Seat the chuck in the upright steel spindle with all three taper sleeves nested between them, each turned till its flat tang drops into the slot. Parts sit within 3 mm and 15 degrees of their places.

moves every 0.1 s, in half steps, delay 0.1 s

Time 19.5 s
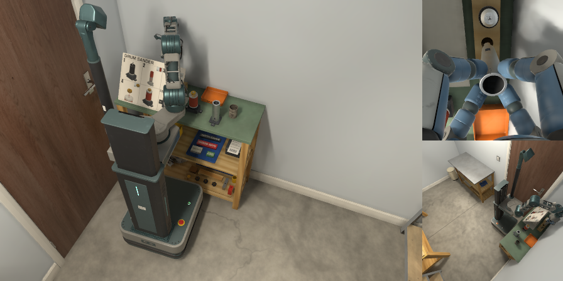C549 R447803678496599510592500540024t500479655i522500656m500522656r478500656e456729600

R569434458500506500500t500517491i470501481m500470480
R581456451500514500500
R584476448499524501500
R578490451497532500500
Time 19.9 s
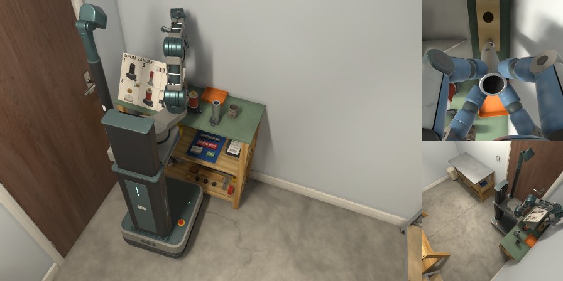C549 R460788670496599511594500535024t500479655i522500656m500522656r478500656e461727591

R571496452497534500500e522496460
R563498452497536500500
R559498451499536501500
R553498454499536501500
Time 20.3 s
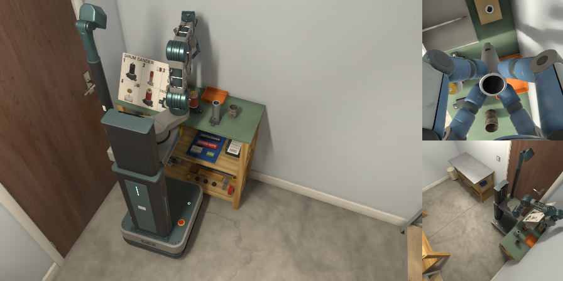C549 R476788659498600510599501511024t500479655i522500656m500522656r478500656e466726582

R549498453497536500500
R547498451497536500500
R543498450499536499500
R540498450499536499500
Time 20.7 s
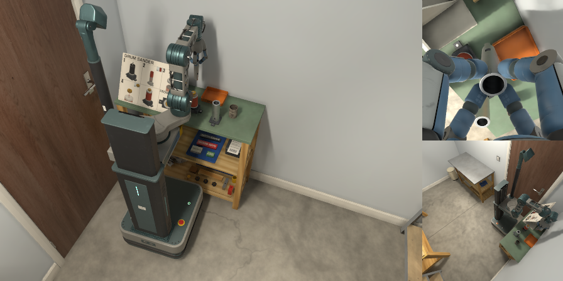C549 R487788649500600509599502484024t500479655i522500656m500522656r478500656e467726574

R539498449497536500500
R540498447497536500500
R539498446497536500500
R536498443497536500500
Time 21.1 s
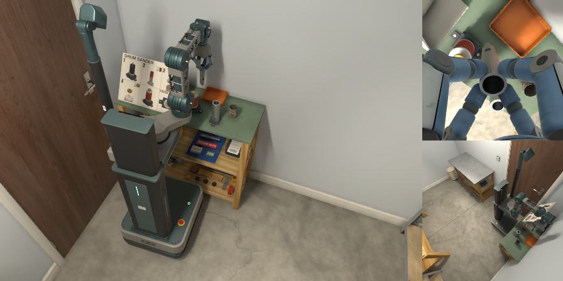C549 R496788637502600507591501458024t500479655i522500656m500522656r478500656e466726566

R536498440499536501500
R537498436500536500500e497504463
R539498432499536499500e495504462
R537498427497536500500
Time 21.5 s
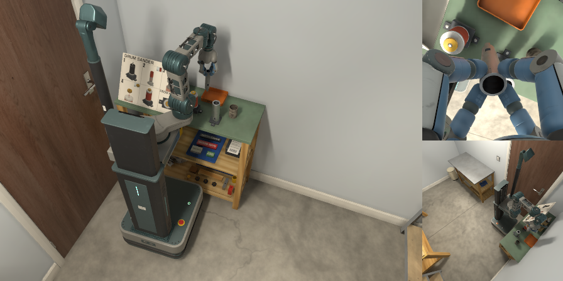C549 R504788624503600506576501435024t500479655i522500656m500522656r478500656e464726559

R538498423497532500500t500516492i470501480r529501482
R538500420497528500500
R532500436500518500500
R522500457500506500500
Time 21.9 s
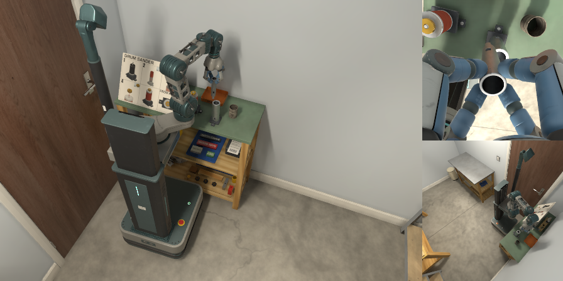C549 R512788608505600504558500418024t500478655i522500656m500522656r478500656e462727551

R511498480
R503498494
hold
hold
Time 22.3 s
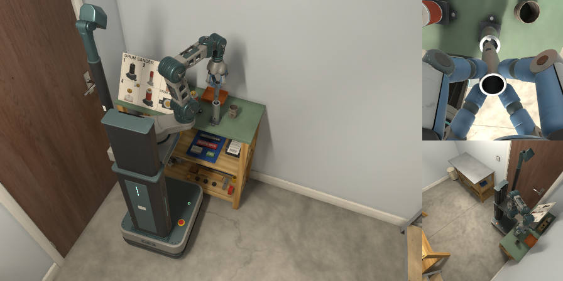C549 R515789602505600504556501417024t500478655i522500656m500522656r478500656e461727549

hold
hold
R500500500
hold
hold
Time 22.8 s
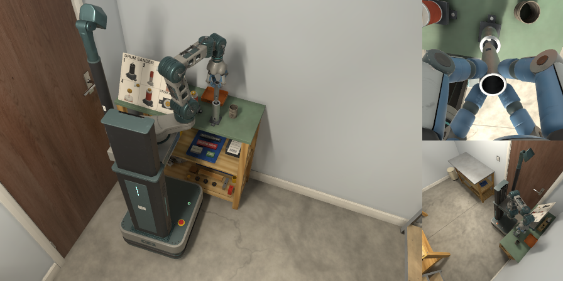C549 R515789602505600504556500417024t500478655i522500656m500522656r478500656e461727549

hold
R501502501
R504508501
R504512501
R501514501
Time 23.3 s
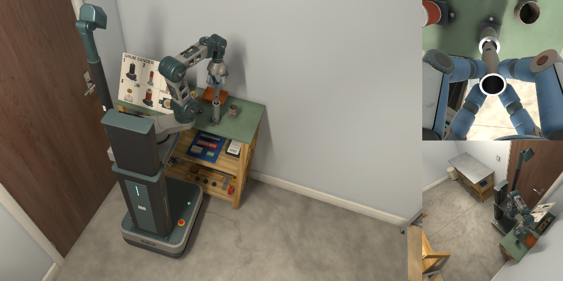C549 R516791602504600503556500417024t500478655i522500656m500522656r478500656e461727549

R500518500500502500500
R499528499500506500500
R499542499500516500500
R497554500500526500500
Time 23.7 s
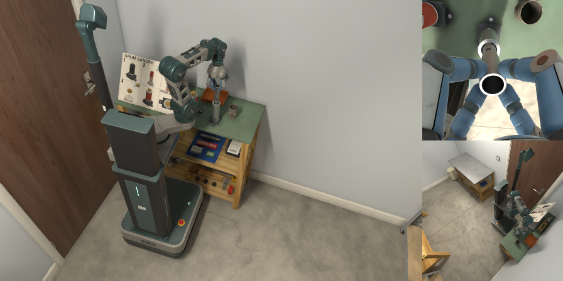C549 R516796602505600503553500415024t500478655i522500656m500522656r478500656e461727550

R497560500500532500500
R497560500501534499500
R497554500501530499500e507498510
R499546501500524500500e510496510
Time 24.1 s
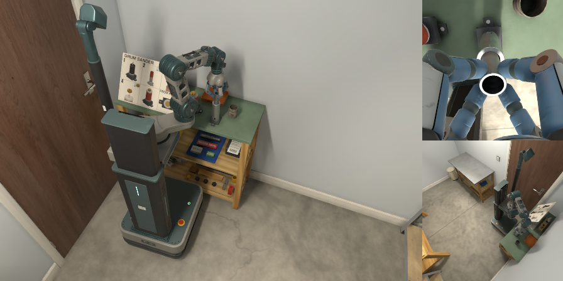C549 R516810602505600502531500405024t500478655i521500656m500522656r478500656e461727552

R500536500500514500500
R500526500500506500500
R497520500
R497518500
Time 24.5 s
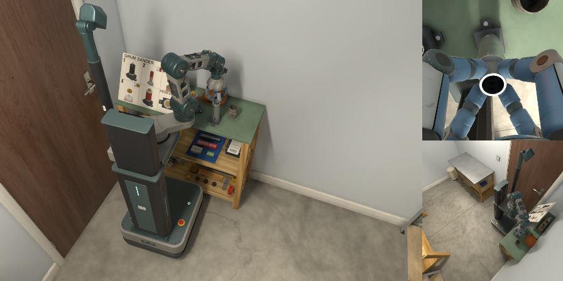C549 R516818602505600501522500402024t500478655i521500656m500522656r478500656e464726555

R499518499501500499500
R500514500
R500508500
hold
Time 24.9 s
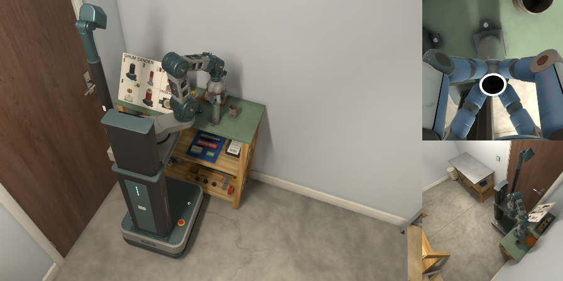C549 R516821602506600502522500402024t500478656i522500656m500521656r479500655e464726556

hold
R500504500t500508496i483500491m500483491r515500492
Rt500501500i499500500m500501500r500500501
Rt500498500i502500500m500502500r498500500
Rt500496500i504500500m500504500r496500500
Rt500494500i506500500m500506500r493500501
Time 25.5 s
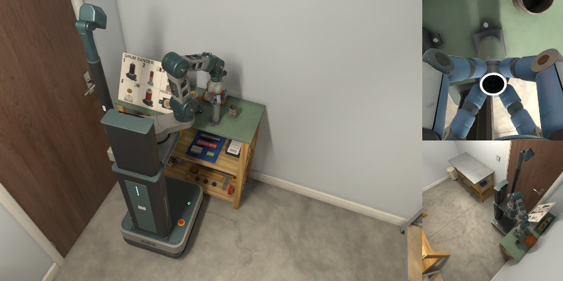C549 R516821602506600502522501402028t500477656i524500656m500524656r478500655e465726556

R500504500t500493501i507500501m500507501r490500502
Rr489500503
Rt500497501r494500502
R500490500r498500501
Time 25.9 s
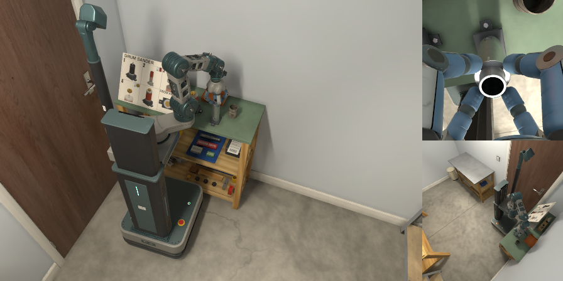C549 R516822602506600502522500402042t500470657i530500657m500530657r469500656e465726556

R500472500
R489452503500496500500t500501500i498500500m500498500r502500500
R469434509500488500500t500505498i491500497m500491497r509500497
R446428515500478500500t500502499i497500499m500497499r504500499
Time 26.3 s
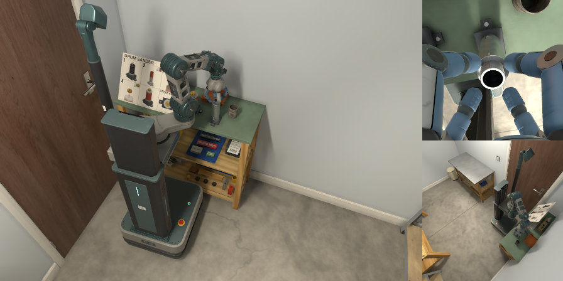C549 R515816603506600502523501403043t500469657i531500657m500531657r468500657e462727554

R430434521499470499500t500506498i491500497m500491497r510500497e475516459
R421444524497466500500t500499501i500500501m500500501r500500501e487516462
R421452527499464501500t500503499i494500498m500494498r506500498
R424460529500464500500t500497502i506500502m500506502r495500502
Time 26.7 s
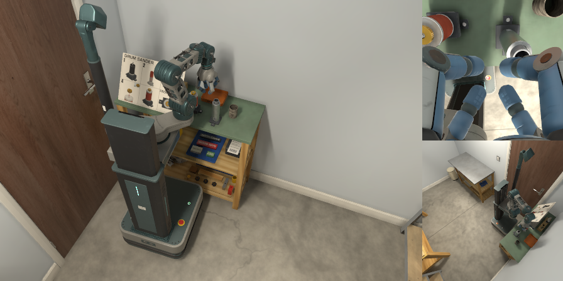C549 R501802607507600503542500409031t500474656i524500655m500524655r476500655e456730545

R430466532500464500500m500506502
R436468538499462501500
R440472542499462501500
R441474543500464500500
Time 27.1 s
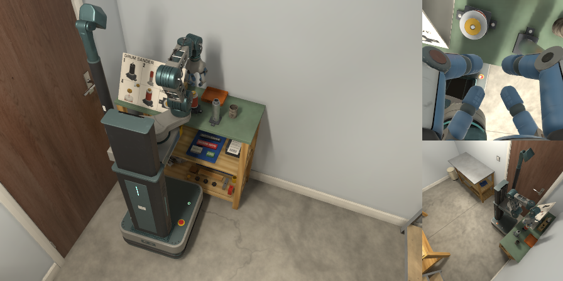C549 R486794614506600505565500424039t500471657i528500657m500528657r472500657e458733543

R443476545500464500500
R444478546500464500500
R447480549501464499500
R450480549501464499500
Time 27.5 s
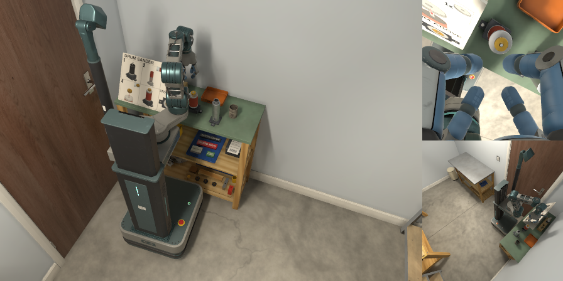C549 R474789624505600506583500445040t500471658i529500657m500529657r471500657e461731550

R450480549500464500500
R450482552500464500500
R451482553503464500500
R451482556503464500500
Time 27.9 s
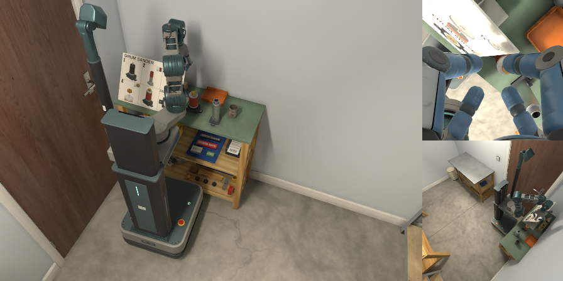C549 R463785635504600508595499469040t500471658i529500657m500529657r471500657e462728560

R451482556501464499500
R450484557501464499500
R447484560503464500500
R449482562501464501500
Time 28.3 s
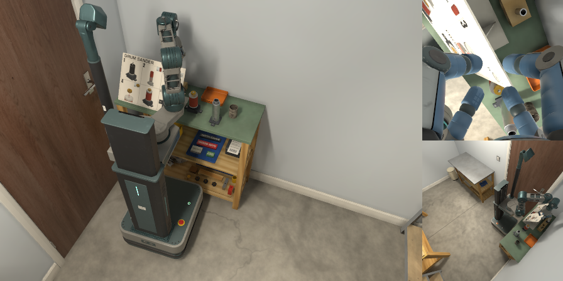C549 R452782647502600509600498496040t500471658i529500657m500529657r471500657e458726572

R446480564500464500500
R443480567501468499500
R444482566503470500500e437500567
R449484562503472500500e423502562
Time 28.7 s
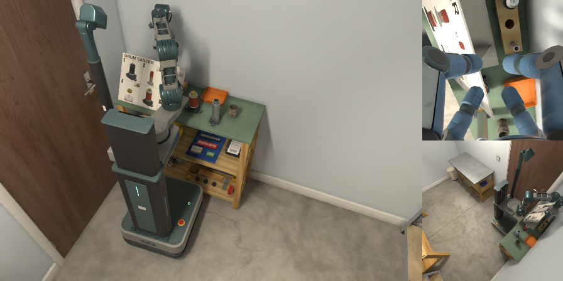C549 R440778661499600509598499522040t500471658i529500657m500529657r471500657e451726586

R442492566501478499500e422504561
R436502572501484499500e429508565
R449518562501492499500e471512561
R465532547e518516548
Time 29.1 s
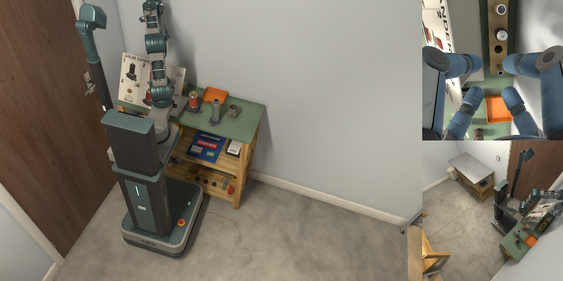C549 R427776676498600509592498539040t500471658i529500657m500529657r471500657e435727601

R475538534e536520538
R475548531e537526533
R471570530e532526528
R476590524e523524522
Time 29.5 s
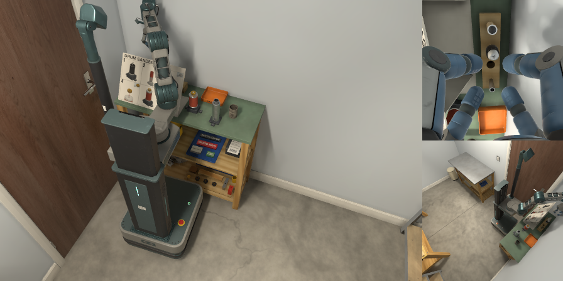C549 R421785685499600510592497540040t500471658i529500657m500529657r471500657e439731610

R485600516
R490602510
R494600506
R499588504
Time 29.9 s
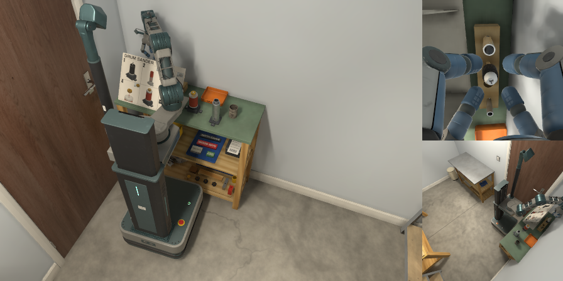C549 R416806689499600510592497540040t500471658i529500657m500529657r471500657e441735615

R501564501
R501540499501500501500
hold
hold
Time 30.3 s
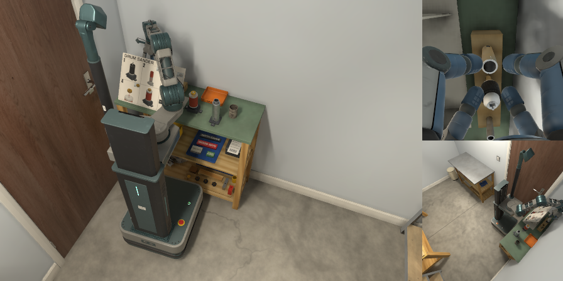C549 R416820690499599510592497540040t500471658i529500657m500529657r471500657e441738618

R501500499
hold
R500506500
R500522500
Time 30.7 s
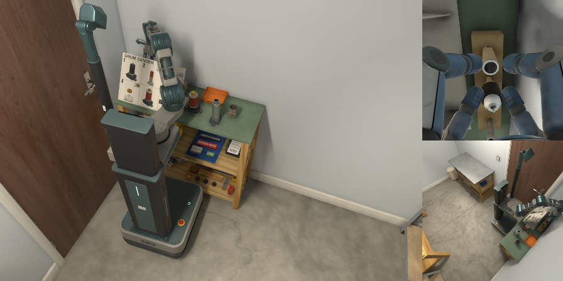C549 R416821690498599510592497540040t500471658i529500657m500529657r471500657e441738617

R500536500t500502500i499500500m500498500r502500500
R500538500t500505498i494500498m500493498r507500498
R500534500t500502500i499500500m500498500r502500500
R500528500t500504499i494500498m500494498r506500498
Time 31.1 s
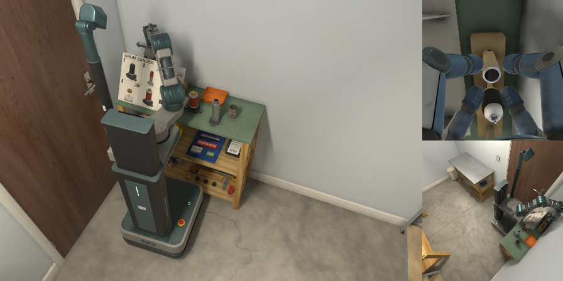C549 R416827690498599510592497540036t500473657i528500657m500527657r473500657e441739619

R500518500t500498501i501500501m500502501r498500501
R500508500
hold
hold
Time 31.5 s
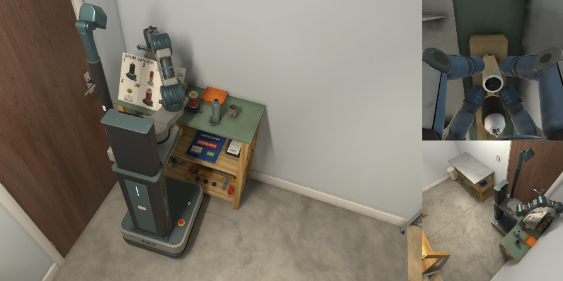C549 R416831690498599510592497540034t500473657i526500657m500526657r475500657e441740620

Rt500511500i491500500m500490500r510500500
Rt500512500i489500500m500489500r511500500
Rt500508500i489500500m500489500r510500500
Rt500504497i493500496m500492496r508500496
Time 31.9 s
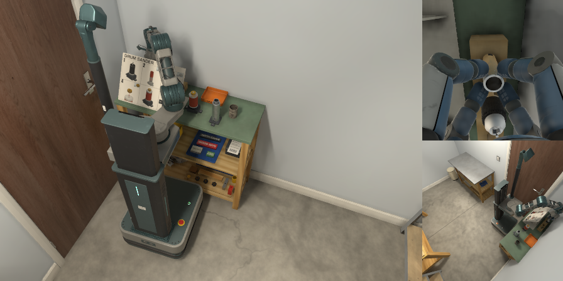C549 R416831690498599510592497540020t500481658i520500658m500520658r480500658e441740620

Rt500510493i485500491m500483490r516500490
Rt500513493i481500489m500480488r520500488
Rt500513493i480500488m500479487r521500488
Rt500515492i477500486m500476485r523500486
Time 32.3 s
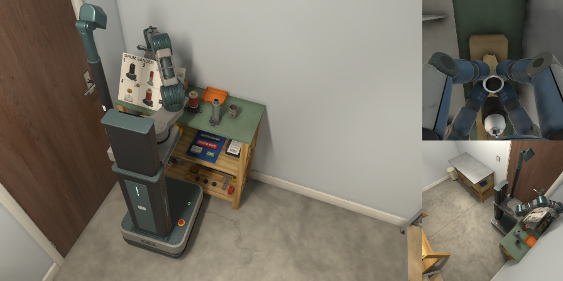C549 R416832690498599510592497540018t500482656i519500657m500519657r482500657e441740620

Ri476500486m500475485r525500485
Rt500516491i476500485m500474484r525500484
Ri475500485r526500484
Ri474500484m500473483
Rt500517491r527500483
R500496500i473500483m500472482
Rt500517490i472500482m500471481r528500482
Rt500518490r529500481
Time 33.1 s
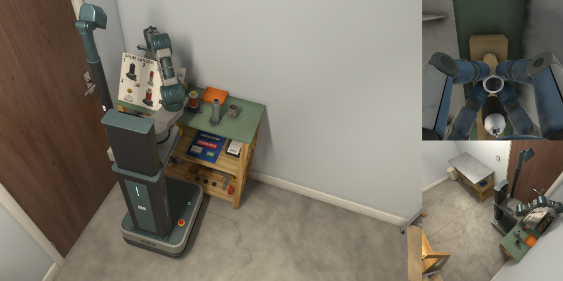C549 R416831690498599510592497540017t500482656i518500656m500518657r482500656e441740620

hold
Ri471500481m500470480r530500481
R500496500t500519489i470500480m500469479r531500479
R500484500m500468478
R500464500
R501438499
R501414499
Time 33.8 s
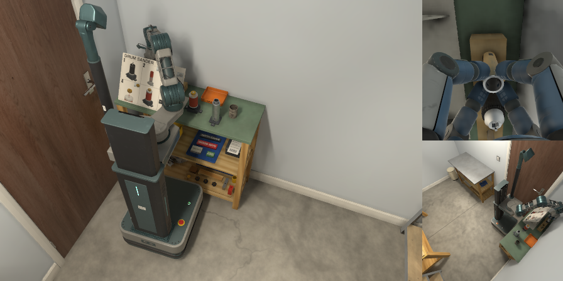C549 R416828690498599510592497540017t500483656i518500656m500518657r482500656e441739619

R506400497
R511394494
R527396487
R539402477
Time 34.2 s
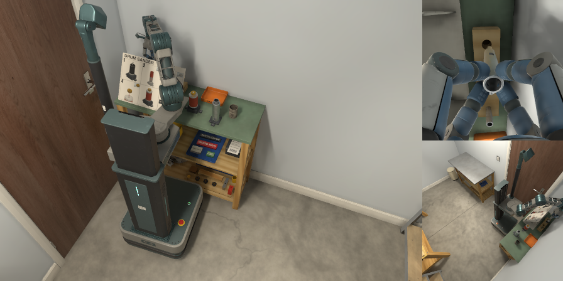C549 R417808689498599511592497540017t500483656i518500656m500518657r482500656e442735614

R562420465
R580440458e547484454
R593464451e556486448
R595482448
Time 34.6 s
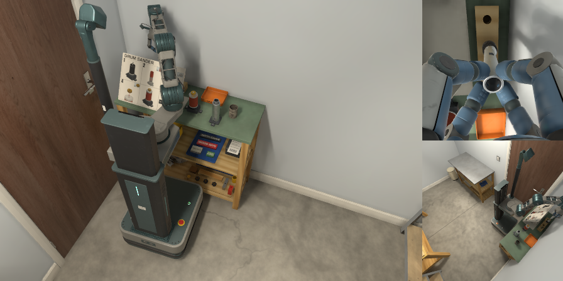C549 R429790683498599511592497540017t500483656i518500656m500518656r482500656e449731606

R594494446500506500500
R595498445497514500500
R597498441497522500500
R592500439497530500500
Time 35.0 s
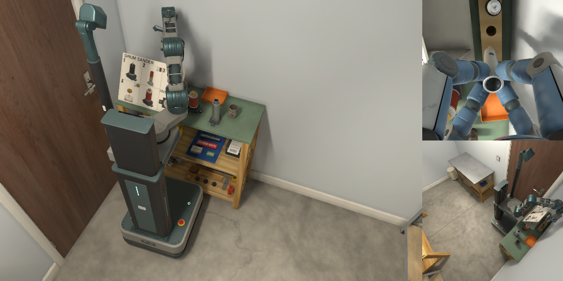C549 R450788671499599511593498535017t500483656i518500656m500518656r482500656e460728592

R587500436497534500500
R584498437497536500500
R578498437497538500500
R571500435497538500500
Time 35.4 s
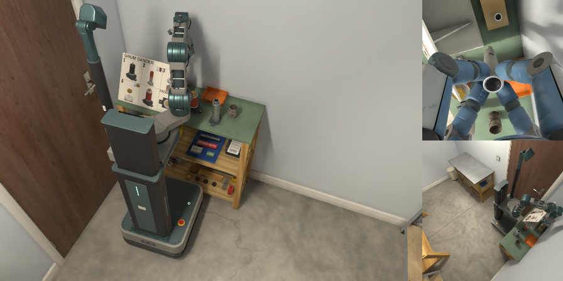C549 R469788657501600509599498512017t500483656i518500656m500518656r482500656e466726579

R567500434497538500500
R567498434497538500500e515500450
R564498431497538500500
R561500428499536501500
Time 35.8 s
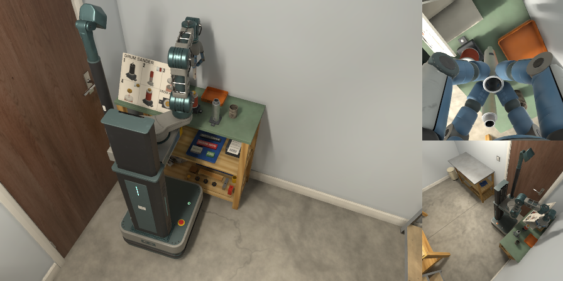C549 R485788643503600508599499483017t500483656i518500656m500518656r482500656e469726567

R560500427499536501500
R561500423496538501500
R562500416496536501500t500518490i469499479
R562502413497534500500
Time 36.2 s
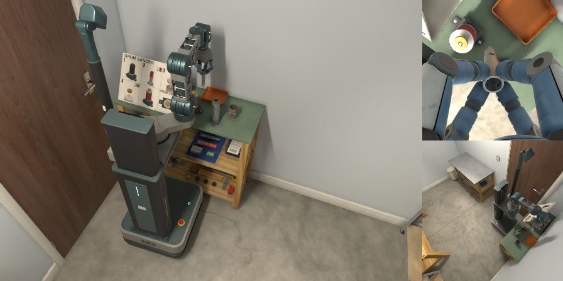C549 R498789627503600506590500457017t500483656i518500656m500518656r482500656e469726556

R564500414497532500500
R560500418497528500500
R547502437499516499500
R530500457499506499500
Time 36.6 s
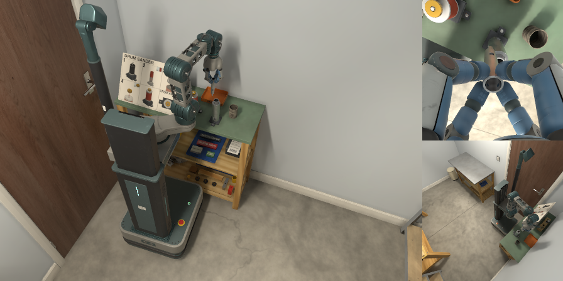C549 R511789608503600503577499436017t500482656i518500656m500518656r482500656e467726547

R515500479
hold
hold
R499498501500500500500
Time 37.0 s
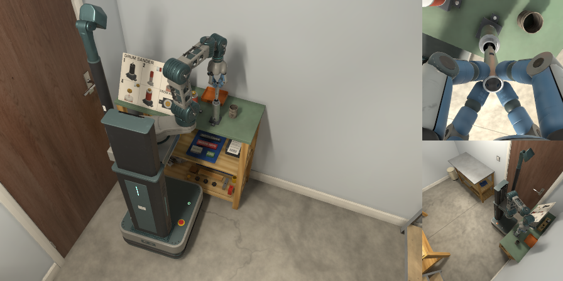C549 R516789602504600503575499434017t500482656i518500656m500518656r482500656e466727545

hold
hold
R500506500
R500512500
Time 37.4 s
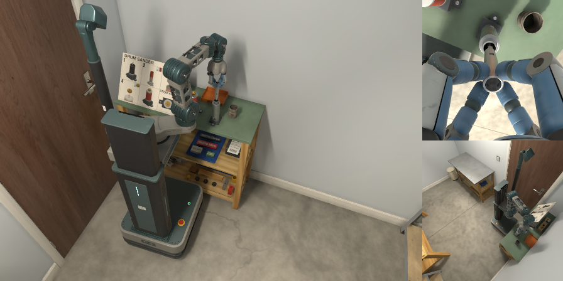C549 R516789602504600503575499434017t500482656i518500656m500518656r482500656e466727545

R501514499
R500514500
R500520500500502500500
R500528500500506500500e506498497
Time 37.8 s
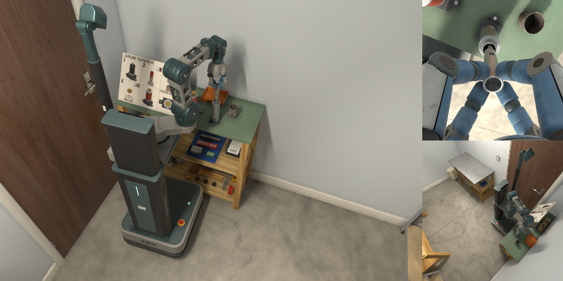C549 R516792602504600503575499434017t500482656i518500656m500518656r482500656e467726545

R500542500500516500500e507498498
R497554500500524500500
R497558500500526500500
R499556501501526499500
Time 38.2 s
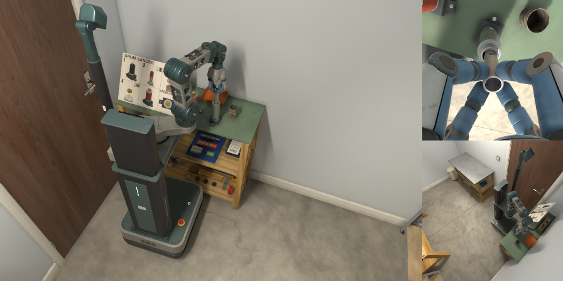C549 R516802602504600502568499427017t500482656i518500656m500518656r482500656e468726546

R500544500501518499500
R499532499500510500500
R499524499t500517491i469499479m499468477r532499478
R499520499
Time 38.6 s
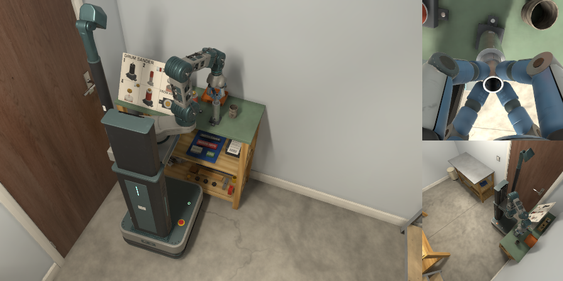C549 R516812602504600501557499418017t500482656i518500656m500518656r482500656e469726548

R499518501
R499516501
R500510500
hold
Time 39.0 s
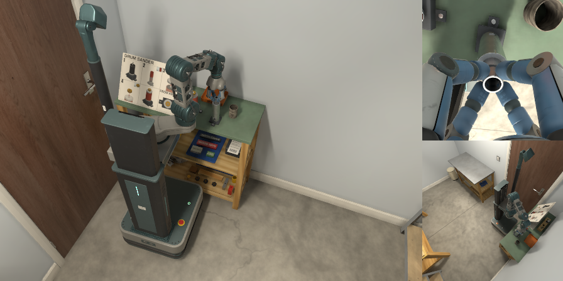C549 R515816602504600501557499418017t500482656i518500656m500518656r482500656e469726549

Ri469499479m499468478r531499478
Ri469499479m499468478r531499478
R500502500t500513493i476499485m499475484r525499485
Rt500505498i491500496m500491496r509500496
Rt500499500i501500500m500501500r499500500
Rt500497500i503500500m500503500r497500500
Rt500495500i505500500m500504500r495500500
Rt500492500i508500500m500508500r492500500
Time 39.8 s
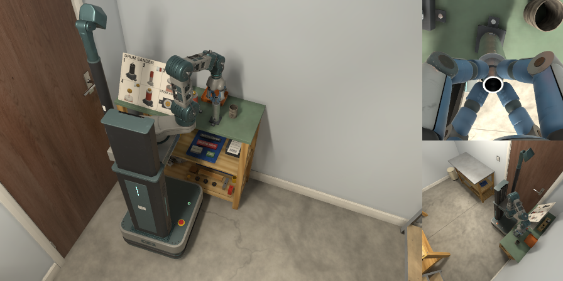C549 R515816602504600501557499418021t500480656i520500657m500520657r480500657e469726549

Rt500493501i507500501r492500501
Rm500505501r495500501
R500496500
R500482500
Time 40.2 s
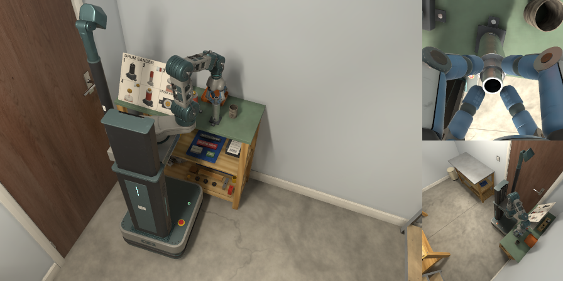C549 R515817602504600501557499418036t500472657i528500657m500527657r472500657e469726549

R499466504
R491454527500492500500
R481454554501480501500m500499500r501500500
R474468573501470501500t500503499i495500498m500494498r506500498
